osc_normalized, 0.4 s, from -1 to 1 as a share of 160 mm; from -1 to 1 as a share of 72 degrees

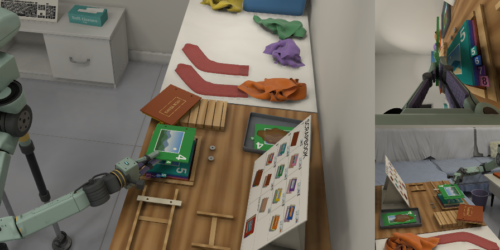R 656 159 96, 39 92 -8, 3 -10 -99, 4. Base. Camera 1116 -771 1191, -25 69 -68, 93 36 1

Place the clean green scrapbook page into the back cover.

[0.000, 0.000, -0.050, 0.006, 0.007, 0.000, 1.00, 0.000, 0.000, 0.000]
